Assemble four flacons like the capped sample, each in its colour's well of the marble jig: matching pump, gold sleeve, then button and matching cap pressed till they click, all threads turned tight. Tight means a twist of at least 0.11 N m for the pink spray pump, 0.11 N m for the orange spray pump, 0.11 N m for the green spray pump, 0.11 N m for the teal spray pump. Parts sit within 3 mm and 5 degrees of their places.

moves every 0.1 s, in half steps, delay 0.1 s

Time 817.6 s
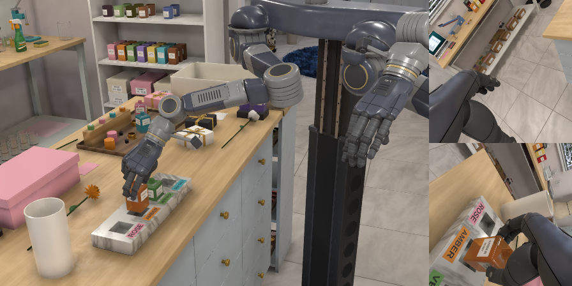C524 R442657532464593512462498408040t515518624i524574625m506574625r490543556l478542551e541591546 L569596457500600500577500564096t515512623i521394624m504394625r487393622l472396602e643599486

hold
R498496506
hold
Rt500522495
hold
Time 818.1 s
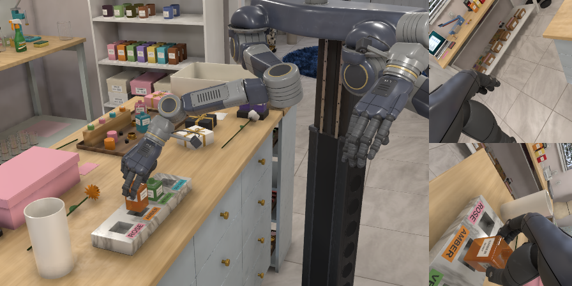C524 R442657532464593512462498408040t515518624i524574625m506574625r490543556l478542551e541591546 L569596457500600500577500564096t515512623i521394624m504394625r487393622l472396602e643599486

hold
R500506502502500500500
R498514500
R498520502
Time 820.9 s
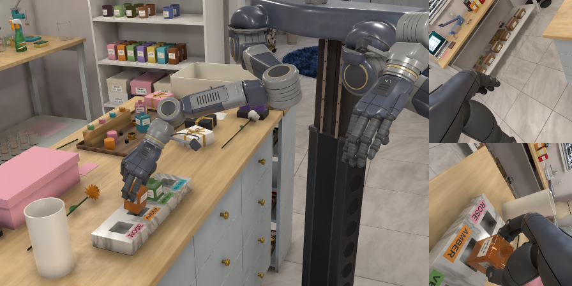C524 R441658532464592513462499408040t516518624i524573625m506574625r490543556l478542551e540592546 L569596457500600500577500564096t515512623i521394624m504394625r487393622l472396602e643599486

R496498504494500486500
R494498506489498474500
R492496508487498474500t500522496
R494498508488498478500
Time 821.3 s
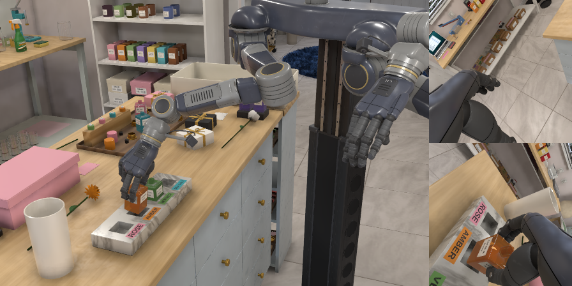C524 R441659532473596509462499407040t516518624i524574625m506574625r490543556l478542551e534589545 L569596457500600500577500564096t515512623i521394624m504394625r487393622l472396602e643599486

R498496506492500486500
R502496504
hold
hold
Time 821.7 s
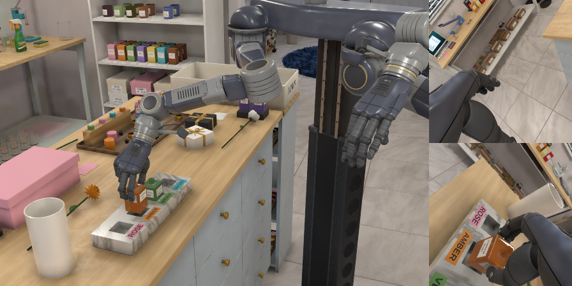C524 R441658532484599504462497407041t515518624i524573625m506574625r490543556l478542551e527587544 L569596457500600500577500564096t515512623i521394624m504394625r487393622l472396602e643599486

R500504502500502498500
R498510502502502496500
R500512502
R500508502
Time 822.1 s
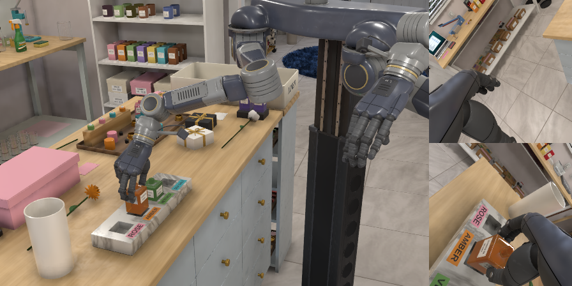C524 R441660532486599505462499408041t515518624i524573625m506574625r490543556l478542551e527587544 L569596457500600500577500564096t515512623i521394624m504394625r487393622l472396602e643599486

R502508502
R502508502e496498500
Re496498500
hold
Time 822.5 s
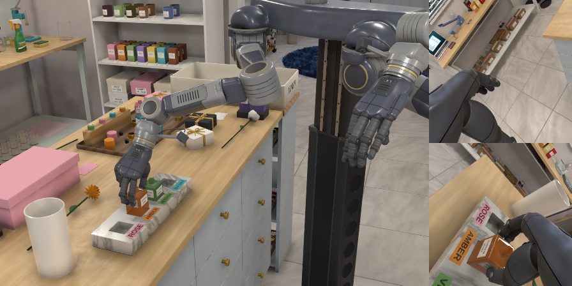C524 R441662532486599505462499408040t515518625i524573625m506574625r490543556l478542551e526588544 L569596457500600500577500564096t515512623i521394624m504394625r487393622l472396602e643599486

hold
hold
hold
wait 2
R502496504
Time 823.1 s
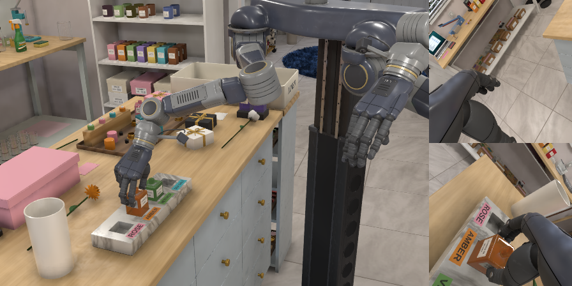C524 R441662532486599505462499408040t515518625i524573625m506574625r490543556l478542551e526588544 L569596457500600500577500564096t515512623i521394624m504394625r487393622l472396602e643599486

hold
hold
hold
R500510502
R500522502
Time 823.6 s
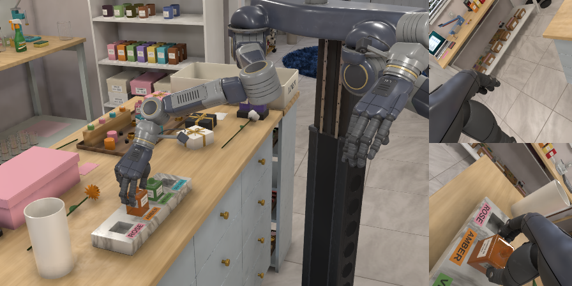C524 R441662532486599505462499408040t515518625i524573625m506574625r490543556l478542551e526588544 L569596457500600500577500564096t515512623i521394624m504394625r487393622l472396602e643599486

R500522504
R500514504
R500506502
R502502502
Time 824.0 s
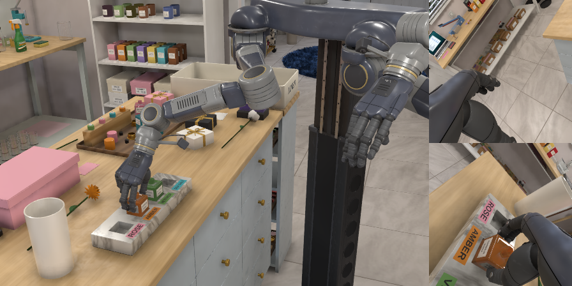C524 R441666532486599505462499408040t514518625i524573625m506573625r490543556l478542551e526591544 L569596457500600500577500564096t515512623i521394624m504394625r487393622l472396602e643599486

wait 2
Rt502517497i499492499m500492498
R500500502t500506499i500498499m500497499
R500498502t500499500i500501500m500501500
R500490502t500498500i500502500m500502500
R500462504t500497500i500504500m500503500e500474498
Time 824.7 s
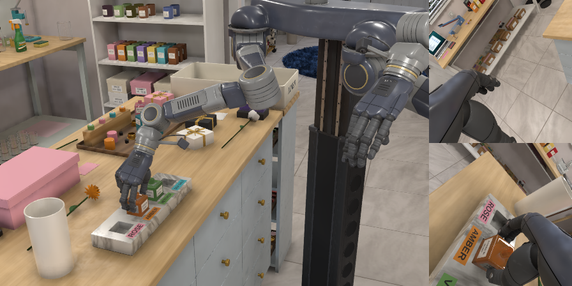C524 R441666532486599505462499408043t514516624i524574625m506574625r490543556l478542551e526591544 L569596457500600500577500564096t515512623i521394624m504394625r487393622l472396602e643599486

R500436508498502500500t500497500i500504500m500504500e506458496
R499428534498508500500t500493500i500508500m500508500r500500503l501498503e502454498 Le498502498
R495434568500514498500t501495500r500499504l500499503e494462498
R490460598500522498500t501497500r500498507l500499504e484478500
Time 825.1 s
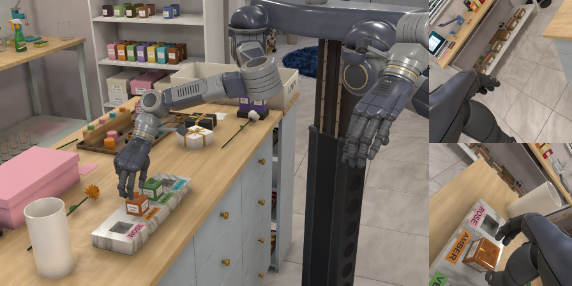C524 R441655535486599504459498409052t514512625i524579625m506579625r490543557l478542552e527584544 L569596457500600500577500564096t515512623i521394624m504394625r487393622l472396602e643600486

R486488622500530498500t501500500r500499504e470490499
R483500632498538498500r499501503l501498504e458500501
R485500632498542496500r500500502e450502503
R487500630498546496500r500500502l501499503e446502505
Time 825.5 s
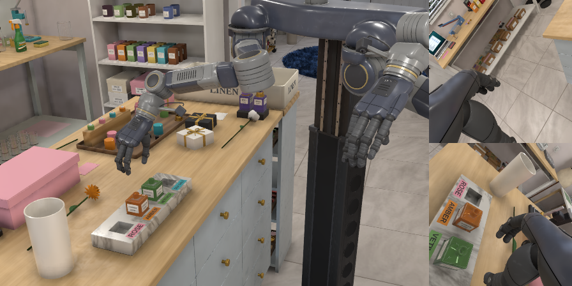C524 R438650559488599507440498420059t515509625i524583625m506583625r490541563l478540556e520581544 L569596457500600500577500564096t515512623i521394624m504394625r487393622l472396602e643599486

R487500630498548498500e440504509
R487500630498550498500r500499501e432504515
R485500630498552498500r500499501e426502519
R485500630496554500500e422502524
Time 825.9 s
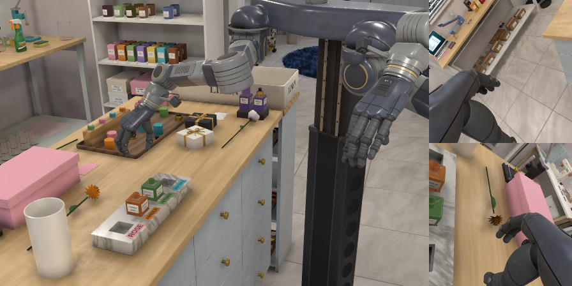C524 R435650588493599508415499447059t515509625i524583625m506583625r490541565l479539559e506581546 L569596457500600500577500564096t515512623i521394624m504394625r487393622l472396602e643600486

R485500632496556500500r500500501e419502530
R487500632498558498500e419502538
R487500632498556498500e419500544
R485498630496556500500e419500552
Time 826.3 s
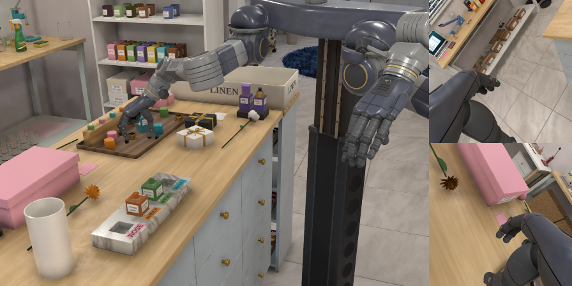C524 R432650617498600507401499488059t515509625i524583625m506583625r490540566l479539559e488582553 L569596457500600500577500564096t515512623i521394624m504394625r487393622l472396602e643600486

R485498630496556502500e423500559
R487500630498554502500e427500567
R487500630498552502500e433494573
R487498630498548502500e436494581
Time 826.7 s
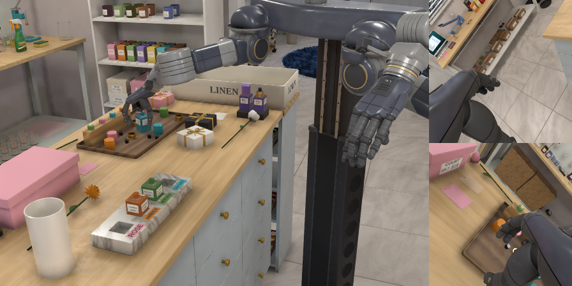C524 R429650645500600504405499530059t515509625i524583625m506583625r490540566l479539559e470581566 L569596457500600500577500564096t515512623i521394624m504394625r487393622l472396602e643600486

R487500630498546502500e442496585
R487500630498544502500e450502587
R488502628500540502500e458506589
R490508624500534502500e464510591
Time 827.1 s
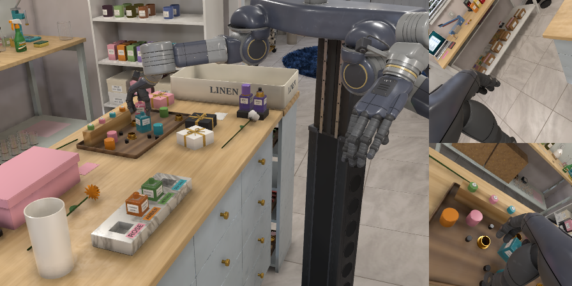C524 R425650674500600502422499562059t515509625i524583625m506583625r490540566l479539559e456580586 L569596457500600500577500564096t515512623i521394624m504394625r487393622l472396602e643600486

R490514612500528502500e472512587
R492526580500518502500e485520566
R495532548500510502500e493526538
R498520520e498514516
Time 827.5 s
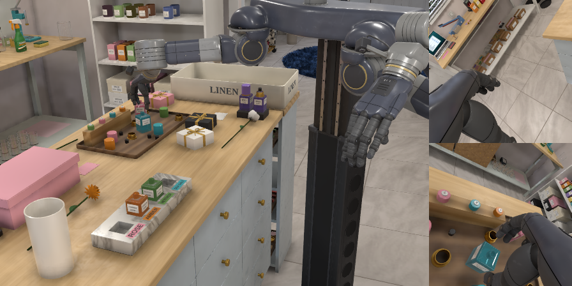C524 R423653697499600501437499577059t515509625i524583625m506583625r490540566l479539559e450583605 L569596458500600500577500564096t515512623i521394624m504394625r487393622l472396602e643600486

hold
R502500498502500500500
hold
hold
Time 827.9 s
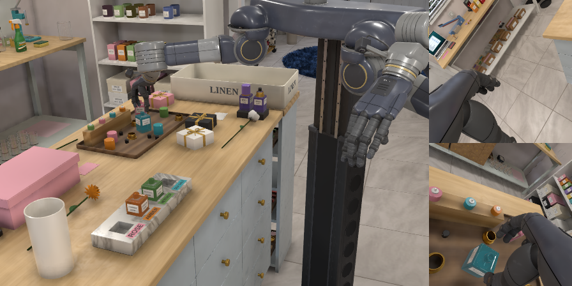C524 R423656700499600501438498579059t515509625i524583625m506583625r490540566l479539559e450585607 L569596458500600500577500564096t515512623i521394624m504394625r487393622l472396602e643600486

hold
hold
hold
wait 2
R502526500
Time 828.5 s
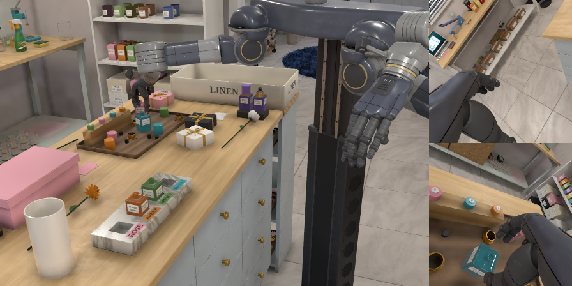C524 R423656700499600502438498579059t515509625i524583625m506583625r490540566l479539559e450585607 L569596458500600500577500564096t515512623i521394624m504394625r487393622l472396602e643600486

R502550500
R502554500
R502546500e502524506
R502528500
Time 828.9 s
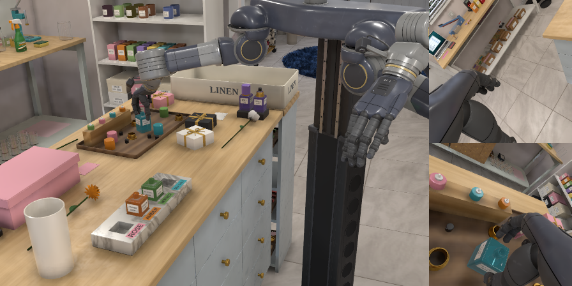C524 R423666700499600502438498579059t515509625i524583625m506583625r490540566l479539559e450591608 L569596458500600500577500564096t515512623i521394624m504394625r487393622l472396602e643600486

hold
hold
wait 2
Rt500504500i500496500m500496501
Ri500495500
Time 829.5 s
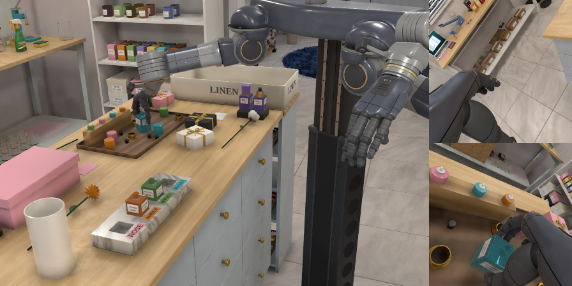C524 R423668700499600502438498579059t515510625i524583625m506583625r490540566l479539559e450592608 L569596458500600500577500564096t515512623i521394624m504394625r487393622l472396602e643600486

Rt500505500i500495500m500495500
Rt500504500i500495500m500495500
Rt500504500i500495500m500495500
Rt500504500i500495500m500495500
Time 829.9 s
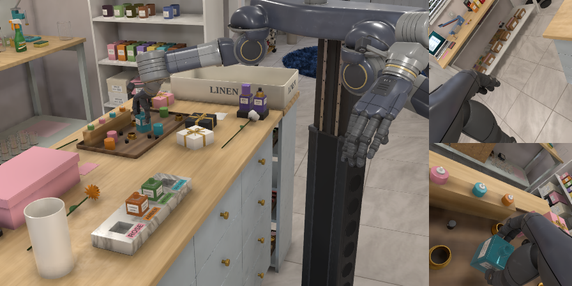C524 R423668700499600502438498579047t515515625i524577625m506577625r490540566l479539559e450592608 L569596458500600500577500564096t515512623i521394624m504394625r487393622l472396602e643600486

Rt500504500i500501500m500494500
Ri500499500m500498500
Rt500511498i499495499m500495498r500500498l500500499
Rt501520496i499490498m500492497r500500497l500500497
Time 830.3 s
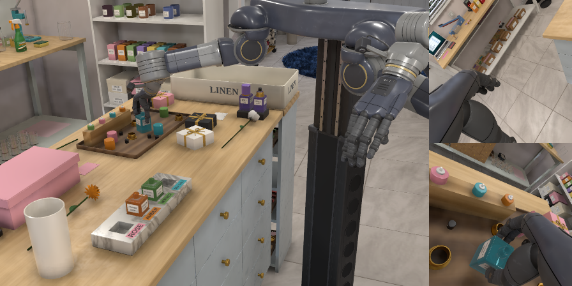C524 R423668700499600502438498579043t515516625i524575625m506575626r490540566l479539559e450592608 L569596458500600500577500564096t515512623i521394624m504394625r487393622l472396602e643600486

R502494500t501522495i499490498m500490496
R500466494500498500500t501522495i499488498m500488497r500500497
R498434482r500500497l501501498
R497420446500496500500l501501498e507446444
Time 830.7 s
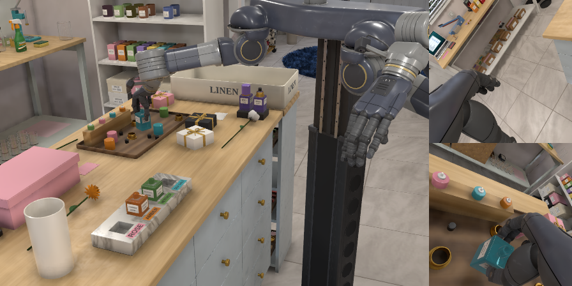C524 R423664698499600502438498578040t515518624i524574625m506574625r490540562l479539556e450591607 L569596458500600500577500564096t515512623i521394624m504394625r487393622l472396602e643600486

R496422410500494500500r500500497l501501498e518440412
R496442384500490500500l500500498e534450397
R497466370500488500500r500501497l500500498e548464391
R501484366500486500500e562476389
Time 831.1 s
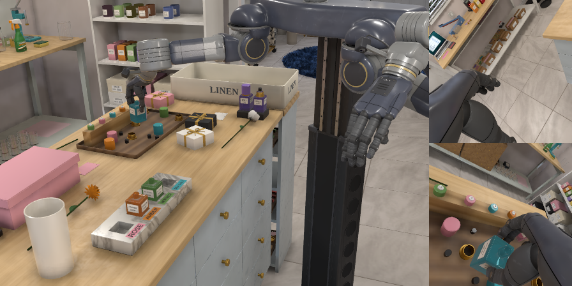C524 R421649677499600502433498574040t515518624i524574625m506574626r490540559l479540554e455579590 L569596458500600500577500564096t515512623i521394624m504394625r487393622l472396602e643599487

R505494366498484500500t502522495i499489498r500501498l500501498e570482399
R511496368498484500500e580482406
R517498370500484500500r499501498e592480410
R525500370500482498500e600478420
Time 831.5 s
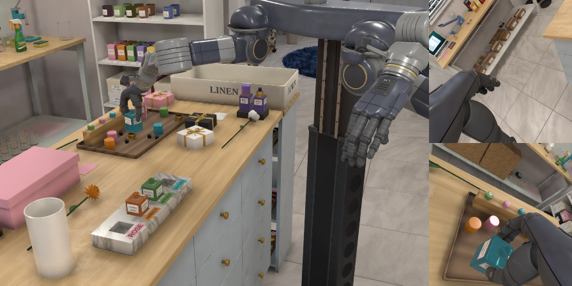C524 R423648647498600502425497566040t515518624i524574625m506574626r491541557l479541552e470575566 L569596457500600500577500564096t515512623i521394624m504394625r487393622l472396602e643599486

R533498371498482498500e609474428
R540500373498482500500e617470440
R546500375498482500500e623466454
R554500379500482498500e627460470
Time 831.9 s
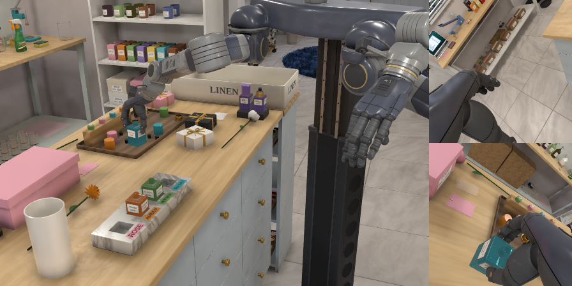C524 R430648618498600502417497555040t516518624i524574625m506574626r490542556l479541551e495570550 L569596457500600500577500564096t515512623i521394624m504394625r487393622l472396602e643599486

R560500383500484498500e634474481
R566502385498484500500e654518485
R568504387498486500500e664550497
R570512393500488500500e652554517
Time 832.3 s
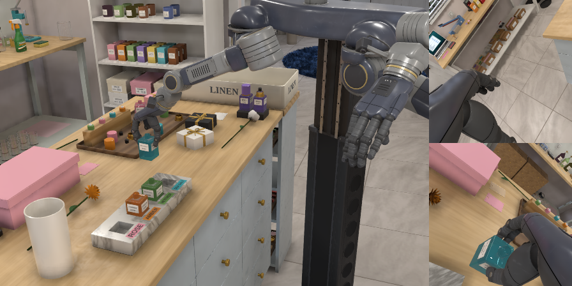C524 R444649592498600501410498544040t516518624i524574625m506574626r490542556l479541551e527567545 L569596457500600500577500564096t515512623i521394624m504394625r487393622l472396602e643599486

R564520403498490500500
R547532433
R529538461498498498500
R510526484
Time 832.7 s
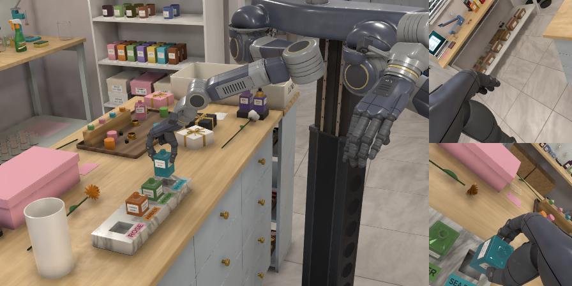C524 R457654573498600501408497539040t516518624i524574625m506574626r490542556l479541551e554577550 L569596457500600500577500564096t515512623i521394624m504394625r487393622l472396602e643599486

R502508498
hold
hold
hold
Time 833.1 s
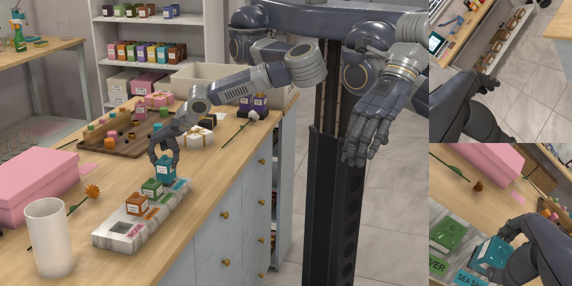C524 R458657572498600501408498539040t516518624i524574625m506574626r490542556l479541551e555580551 L569596457500600500577500564096t515512623i521394624m504394625r487393622l472396602e642599486

hold
hold
R498498504
hold
hold
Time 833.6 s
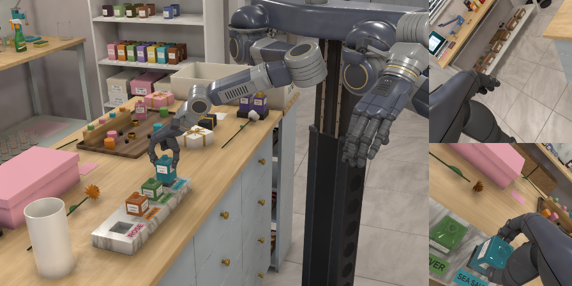C524 R457657572499600501408498539040t516518624i524574625m506574626r490542556l479541551e555579550 L569596457500600500577500564096t515512623i521394624m504394625r487393622l472396602e643599486

hold
R500504504500498500500
R498512506
R498512506
R500510504
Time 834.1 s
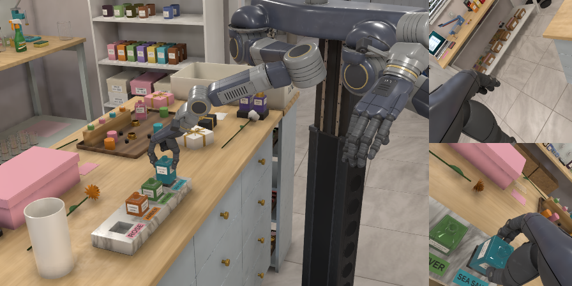C524 R457658572499600501407498538040t516518624i524574625m506574626r490542556l479541551e555580550 L569596457500600500577500564096t515512623i521394624m504394625r487393622l472396602e643599486

R500510502
R502512502
R502516504e496504498
R500522504
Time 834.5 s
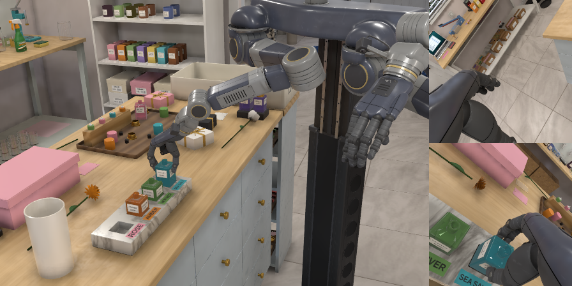C524 R457661572499600501407498538040t516518624i524574625m506574626r490542556l479541551e554582550 L569596457500600500577500564096t515512623i521394624m504394625r487393622l472396602e643599486

R500522504
R500516504
R500508504
hold
